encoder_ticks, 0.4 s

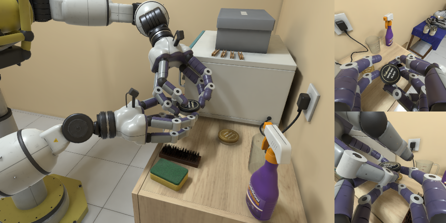R joints 41 15 -53 95 11 -25 120, 885 130 99, 73 68 -9, 68 -73 0, 62, tips 29 -46 234, 29 42 234, -29 10 233, -29 -9 233. L joints 81 44 -81 104 -121 46 -58, 900 132 164, 65 -49 -59, -60 -80 0, 58, tips 29 43 235, 29 -41 235, -29 -48 234, -29 50 235. Torso joints 544. Camera 1096 -485 501, -36 79 -51, 91 42 1
2510,2224,1446,3130,2174,1759,3409,62,29,-46,234,29,42,234,-29,10,233,-29,-9,233,2973,2545,1130,3228,674,2566,1386,58,29,43,235,29,-41,235,-29,-48,234,-29,50,235,544

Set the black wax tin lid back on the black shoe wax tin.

2509,2224,1446,3131,2174,1759,3409,47,29,-23,228,26,9,224,-29,-21,217,-29,22,217,2973,2545,1130,3228,674,2566,1386,41,29,33,235,29,-33,235,-29,-48,235,-29,50,235,544
